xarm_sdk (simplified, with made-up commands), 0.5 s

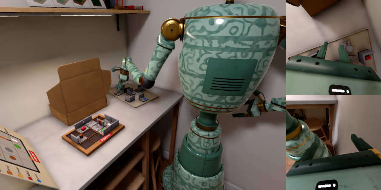R 112 -198 878, 55 65 -53, 83 -48 26, 110. L 243 614 909, -13 34 -93, 93 36 0, 37. Base. Camera -834 234 1411, 88 16 -45, 17 -98 -1
right.set_servo_cartesian([111.8, -198.0, 878.0, 153.4, -53.7, 81.8])
right.set_gripper_position(850)
left.set_servo_cartesian([242.6, 614.5, 908.6, 179.9, -21.5, 111.4])
left.set_gripper_position(283)
base.move(0.0, 0.0, 0.0)

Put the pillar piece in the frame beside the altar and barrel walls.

right.set_servo_cartesian([111.9, -198.0, 878.0, 153.4, -53.7, 81.8])
left.set_servo_cartesian([309.8, 641.8, 901.0, 180.1, -22.8, 102.8])
base.move(-0.1, 0.0, 0.0)
